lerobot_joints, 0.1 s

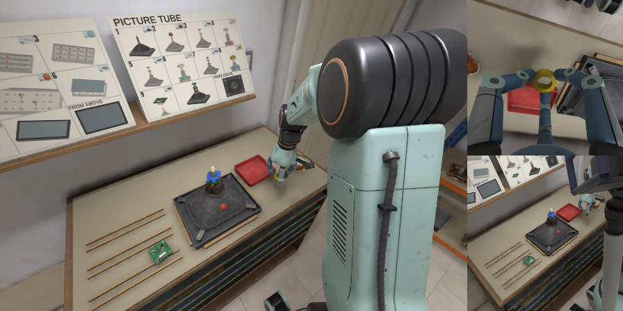R joints 33 14 109 8 49 -112, 360 -235 127, 0 1 -100, 26 96 1, 32, tips 0 -25 146, 20 12 146, -21 12 147. Torso joints 207. Base. Camera 47 165 662, 63 -40 -67, -54 -84 0
{"j1.pos": 32.7, "j2.pos": 14.2, "j3.pos": 108.9, "j4.pos": 7.8, "j5.pos": 48.9, "j6.pos": -112.2, "grip.pos": 23, "thumb_x.pos": 0.0, "thumb_y.pos": -24.9, "thumb_z.pos": 145.9, "index_x.pos": 20.3, "index_y.pos": 11.6, "index_z.pos": 146.4, "middle_x.pos": -21.1, "middle_y.pos": 12.0, "middle_z.pos": 146.8, "t1.pos": 206.6, "forward.pos": 0.0, "left.pos": 0.0, "turn_left.pos": 0.0}

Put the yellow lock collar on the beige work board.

{"j1.pos": 32.0, "j2.pos": 18.9, "j3.pos": 111.5, "j4.pos": 8.5, "j5.pos": 41.3, "j6.pos": -112.7, "grip.pos": 12, "thumb_x.pos": 0.0, "thumb_y.pos": -19.2, "thumb_z.pos": 144.1, "index_x.pos": 12.6, "index_y.pos": 8.5, "index_z.pos": 143.5, "middle_x.pos": -12.5, "middle_y.pos": 7.4, "middle_z.pos": 143.3, "t1.pos": 206.6, "forward.pos": -0.1, "left.pos": 0.0, "turn_left.pos": 0.0}
